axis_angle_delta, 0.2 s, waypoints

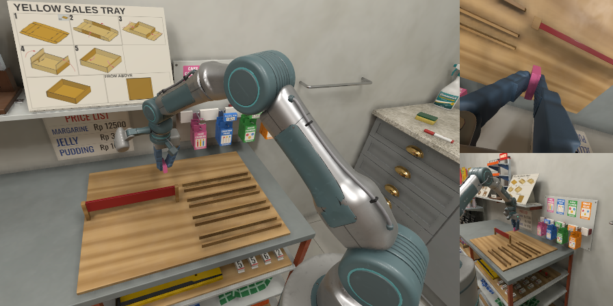R 698 212 925, 18 0 -98, 6 100 1, 13. Base. Camera -42 404 1507, 69 -45 -57, -50 -86 7

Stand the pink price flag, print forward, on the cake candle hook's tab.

position: -0.8 -4.1 3.6; rotation: -0.05 0.02 1.00 14.5; gripper: 1.1
base: 0.0 0.0 0.0
